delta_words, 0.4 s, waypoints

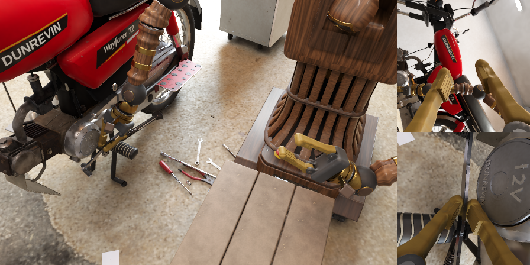R -294 769 678, -52 82 -25, -77 -32 55, 6. L 208 524 458, -86 -50 6, 50 -86 -4, 35. Camera 1064, 0 72 69, 100 -1 0

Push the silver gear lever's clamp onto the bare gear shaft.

R left 10 up 2 away 5 tipaway 6 cw 1 tipleft 15 close 6 L right 0
